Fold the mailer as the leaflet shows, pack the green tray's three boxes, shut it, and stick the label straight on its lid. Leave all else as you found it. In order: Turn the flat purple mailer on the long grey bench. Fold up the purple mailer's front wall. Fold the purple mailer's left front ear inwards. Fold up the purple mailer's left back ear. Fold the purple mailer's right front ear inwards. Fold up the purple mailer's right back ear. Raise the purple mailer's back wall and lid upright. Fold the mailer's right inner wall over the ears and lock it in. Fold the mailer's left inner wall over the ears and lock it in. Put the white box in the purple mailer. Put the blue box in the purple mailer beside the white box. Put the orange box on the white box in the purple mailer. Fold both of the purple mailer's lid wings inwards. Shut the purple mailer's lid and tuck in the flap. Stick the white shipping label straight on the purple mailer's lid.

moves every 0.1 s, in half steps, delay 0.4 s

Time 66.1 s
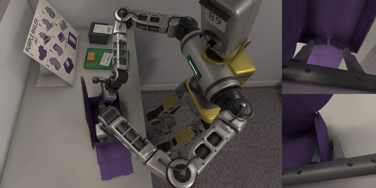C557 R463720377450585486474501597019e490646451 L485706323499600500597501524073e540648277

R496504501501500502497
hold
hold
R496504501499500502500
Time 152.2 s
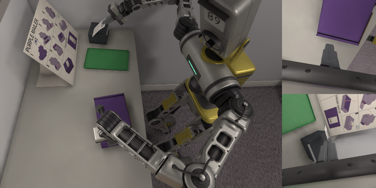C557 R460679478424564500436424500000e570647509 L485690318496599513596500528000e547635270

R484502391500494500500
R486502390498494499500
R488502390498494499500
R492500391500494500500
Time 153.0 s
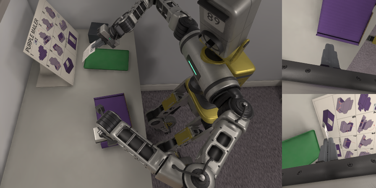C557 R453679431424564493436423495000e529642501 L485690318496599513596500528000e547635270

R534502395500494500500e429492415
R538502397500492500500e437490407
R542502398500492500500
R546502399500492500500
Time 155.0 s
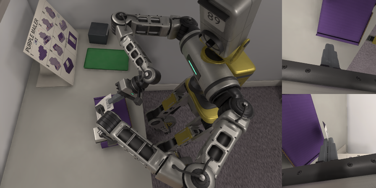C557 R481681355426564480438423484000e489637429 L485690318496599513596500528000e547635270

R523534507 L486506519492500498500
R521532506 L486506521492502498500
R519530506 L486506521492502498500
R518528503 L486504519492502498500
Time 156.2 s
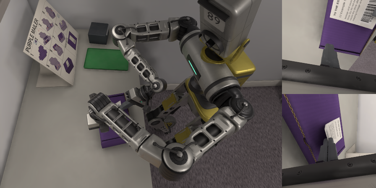C557 R491700357426564480438423484000e489649425 L478693329500600500597500526000e535634283

L489528576
L492534550
L496534522
L498530506
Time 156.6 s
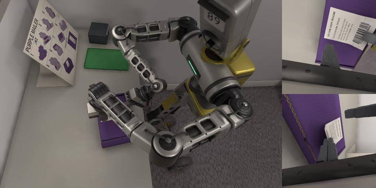C557 R491700357426564480438423484000e489650425 L475697344500600500597500526000e528636292

L499522502
L500514500
hold
hold
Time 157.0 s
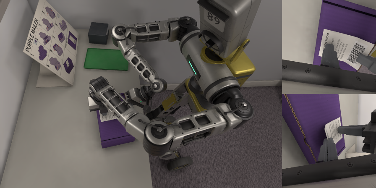C557 R491700357426564480438423484000e489650425 L474704353500600500597500526000e524640301

hold
hold
R498498499500500500510
R496494499500500500516
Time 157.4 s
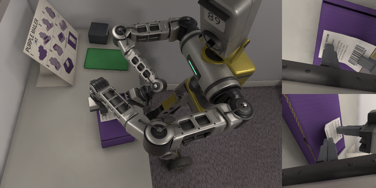C557 R491700357426564480438423484000e489650425 L474704353500600500597500526000e524640302

R494492498
R494492498e498486501
R506488502
R517482507501500498505
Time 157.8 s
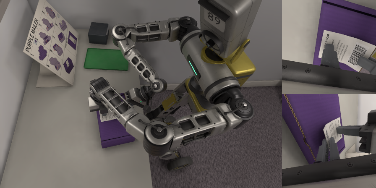C557 R491699357426564480438423484016e489650425 L474704353500600500597500526000e524640302

R514474523501500496500
R499470541501500496510 L501512498
R468474560502500494500 L504498499
R448480570503500490512 L510486501
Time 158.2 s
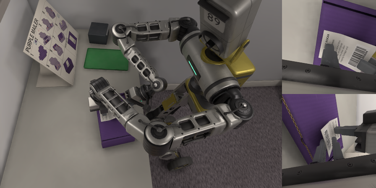C557 R491697357426564480438423484021e489648425 L474704353500600500597500526000e524641302

R441482575503500488500 L527482506
R442484577503500488515 L543486510e507482483
R446488580504500487500 L541504510
R449492583504500485514 L527518506
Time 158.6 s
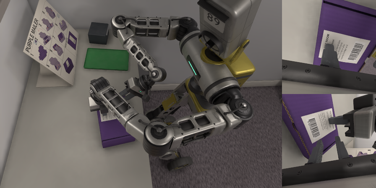C557 R489691367428567480435426483043e488644434 L474704353500600500597500526000e524640302

R451496582504500485500e548486599 L513524504
R453496578504500485508e550488587 L504520501
R462496566504500487500e542494562
R472498548503500490500e531498542 L502514501
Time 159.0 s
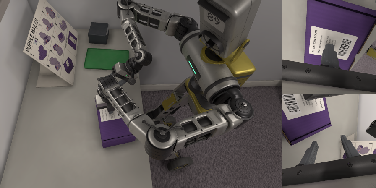C557 R477688384435574482428433481071e493640460 L482703355500600500597500526000e525638298

R483500524
R493500508501502498500 L502510501
L504498501
L512484503
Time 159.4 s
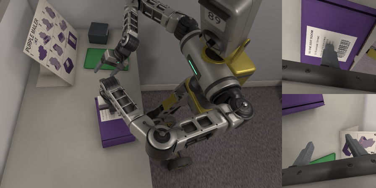C557 R468687399443581484422441479080e503638479 L483705355499600500596501526000e526639298

L529480508
L543486510
L539506509
L527520508
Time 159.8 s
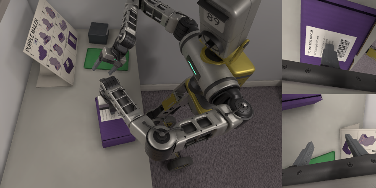C557 R466687401445582485421443480080e505637481 L483704355500600500597500526000e526639298

L513526504
L504520501
L500512500
hold
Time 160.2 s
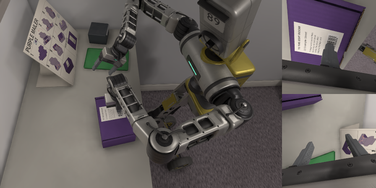C557 R466687401444582485421442480080e505637481 L491703357500600500597500526000e527638295

hold
L500510500498500499510
L500494500e499486504
L499476496501500498517
L504452485
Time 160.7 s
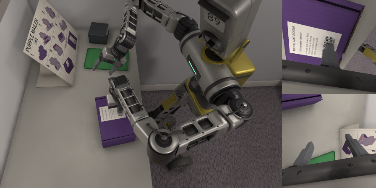C557 R467687401444582485421442480080e505637481 L492705358500600500597500526000e527639295

L512440466500500500515
R500500500 L521448442
L526460424500500500515
L529468415
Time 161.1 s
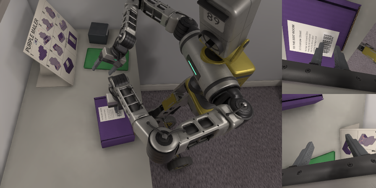C557 R466687401444582485421442480080e505637481 L492702357500600500597500526026e527637295

L529468413500500500515e562484430
L531468415e564484437
L530470419500500500509e561490447
L524474430e554494457
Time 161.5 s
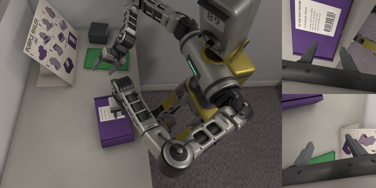C557 R466687401444582485421442480080e505637481 L497691344500600500597500526056e534632285

L517480447
L510490472
hold
L500500500
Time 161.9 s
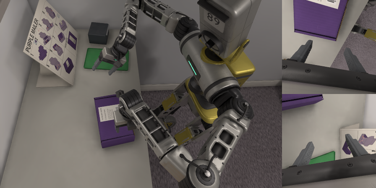C557 R466687401444582485421442480080e505637481 L503685326499600500596501526080e547629271

hold
hold
hold
hold
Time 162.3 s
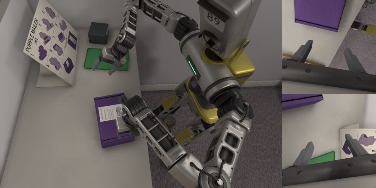C557 R466687401444582485421442480080e505637481 L505683321499600500597500526080e553629267

hold
hold
hold
hold
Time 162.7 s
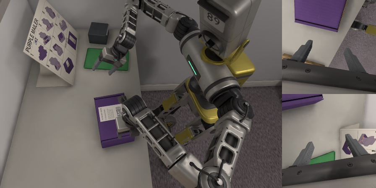C557 R466687401444582485421442480080e505637481 L505683321500600500597500526080e553629267

hold
hold
hold
hold
